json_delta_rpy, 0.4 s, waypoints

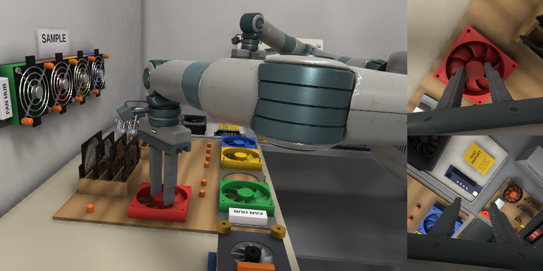R 464 -461 175, 0 0 -100, -87 -50 0, 56. L 669 143 38, 0 0 -100, 71 -70 0, 39. Base. Camera 555 778 385, 4 -95 -30, -100 -7 6

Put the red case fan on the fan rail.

{"right": {"position": {"x": -0.2, "y": 0.0, "z": 0.1}}, "left": {"position": {"x": -21.1, "y": -18.4, "z": 60.7}, "grip": 0.23}, "base": {"forward": 0.0, "left": -0.1, "turn_left": 0.0}}
